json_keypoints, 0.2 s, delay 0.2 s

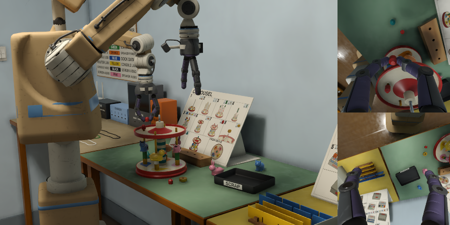R 388 -127 1160, 0 0 -100, 0 100 0, 126, tips 0 -74 146, 0 74 147. L 356 393 972, 0 0 -100, 99 -14 0, 11, tips 0 13 146, 0 -15 147. Base. Camera -28 -1507 1356, 24 95 -18, 97 -25 -3
{"right": {"points": [388.6, -126.8, 1280.2, 388.4, -200.1, 1160.4, 388.4, -54.0, 1160.1], "thumb": [0.0, -74.4, 146.1], "index": [0.0, 73.7, 146.7]}, "left": {"points": [355.5, 393.2, 1091.9, 371.0, 391.1, 971.9, 340.3, 395.5, 971.9], "thumb": [0.0, 12.6, 146.0], "index": [0.0, -15.1, 147.2]}, "base": [0.0, 0.0, 0.000]}

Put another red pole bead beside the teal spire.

{"right": {"points": [389.2, -127.8, 1279.8, 389.0, -200.9, 1159.9, 389.1, -54.8, 1159.8]}, "left": {"points": [337.0, 417.1, 1008.5, 347.0, 415.6, 888.6, 327.2, 418.6, 888.5], "thumb": [0.0, 1.7, 141.4], "index": [0.0, 3.2, 139.8]}, "base": [0.2, -0.1, 0.000]}
